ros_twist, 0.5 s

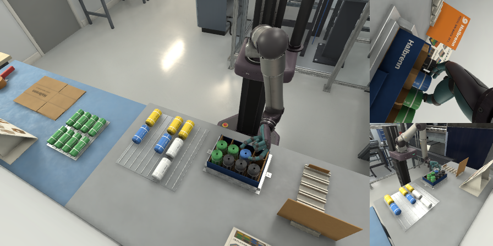R 546 62 108, 66 -71 -24, 74 68 2, 52, tips 15 13 124, 23 80 125, 6 80 125, -10 40 66, -22 39 60. Base. Camera 1073 85 955, -55 -31 -78, -37 92 -11

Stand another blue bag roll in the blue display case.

twist: {linear: {x: -0.002, y: -0.173, z: 0.065}, angular: {x: 0.80, y: -0.49, z: -0.83}}
gripper: {position: 0.052}
thumb: {thumb_x: 0.000, thumb_y: 0.000, thumb_z: 0.000}
index: {index_x: 0.000, index_y: 0.000, index_z: 0.000}
middle: {middle_x: 0.000, middle_y: 0.000, middle_z: 0.000}
ring: {ring_x: 0.000, ring_y: 0.000, ring_z: 0.000}
little: {little_x: 0.000, little_y: 0.000, little_z: 0.000}
cmd_vel: {linear: {x: 0.000, y: 0.000}, angular: {z: 0.000}}
